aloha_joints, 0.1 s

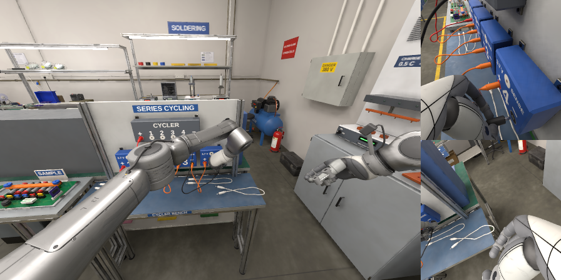R joints 97 117 -103 119 -58 43 -117, 468 -348 1027, 5 81 -58, 76 -41 -50, 10, tips 17 32 122, 18 70 124, 7 47 81, -11 43 71. L joints 93 5 -68 42 -125 100 -25, 735 -104 896, 44 -21 -87, 4 -97 26, 0, tips 18 -41 122, 19 -64 123, 7 -49 68, -11 -47 60. Torso joints 610. Base. Camera 147 -10 1340, 90 -7 -44, -8 -100 0
[1.627, 0.090, -1.191, 0.739, -2.176, 1.752, -0.429, 0.00, 0.018, -0.041, 0.122, 0.019, -0.064, 0.123, 0.007, -0.049, 0.068, -0.011, -0.047, 0.060, 1.695, 2.050, -1.803, 2.084, -1.007, 0.759, -2.048, 0.10, 0.017, 0.032, 0.122, 0.018, 0.070, 0.124, 0.007, 0.047, 0.081, -0.011, 0.043, 0.071, 0.610, 0.000, 0.000, 0.000]

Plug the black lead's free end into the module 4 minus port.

[1.634, 0.075, -1.189, 0.693, -2.179, 1.742, -0.445, 0.00, 0.020, -0.054, 0.117, 0.021, -0.052, 0.117, 0.007, -0.049, 0.068, -0.011, -0.047, 0.060, 1.695, 2.050, -1.803, 2.084, -1.008, 0.759, -2.046, 0.10, 0.016, 0.032, 0.122, 0.018, 0.070, 0.124, 0.007, 0.047, 0.080, -0.011, 0.043, 0.071, 0.610, 0.000, 0.000, 0.000]
